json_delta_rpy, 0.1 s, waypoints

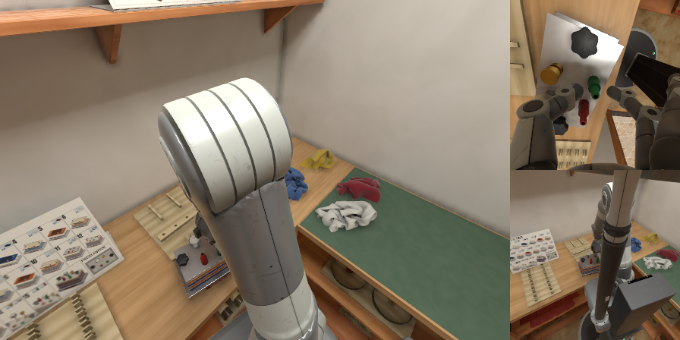R 404 -11 1027, -7 -2 -100, -95 -31 7, 37, tips 0 -31 176, 30 114 166, 0 30 178, -30 113 166. Base. Head -35 41. Camera 9 109 1718, 62 -43 -66, -57 -82 0

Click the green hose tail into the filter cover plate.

{"arm": {"position": {"x": -0.1, "y": -0.1, "z": -0.3}, "rotation": {"roll": -0.2, "pitch": 0.6, "yaw": 0.3}, "grip": 0.26, "thumb": {"thumb_x": 0.0, "thumb_y": -1.4, "thumb_z": 0.1}, "index": {"index_x": 0.0, "index_y": 10.0, "index_z": -8.0}, "middle": {"middle_x": 0.0, "middle_y": 0.7, "middle_z": 0.0}, "ring": {"ring_x": 0.0, "ring_y": 10.0, "ring_z": -8.0}}, "base": {"forward": 0.2, "left": 0.0, "turn_left": 0.0}, "head": {"pan": 0.8, "tilt": 0.1}}
